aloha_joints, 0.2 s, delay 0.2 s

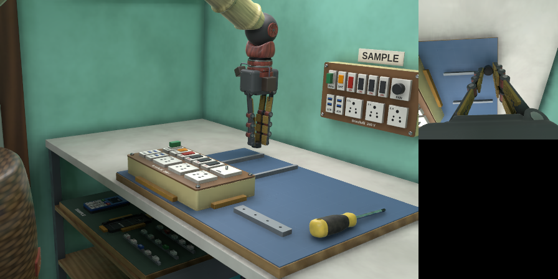R joints -27 48 19 52 0 60 94, 727 349 72, 0 0 -100, 92 39 0, 23. Torso joints 218. Camera 304 -818 380, 24 94 -25, 97 -24 2
[-0.463, 0.842, 0.339, 0.908, -0.001, 1.040, 1.637, 0.18, 0.218]

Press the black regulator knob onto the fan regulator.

[-0.401, 0.582, 0.432, 1.149, -0.001, 0.966, 1.656, 0.11, 0.218]
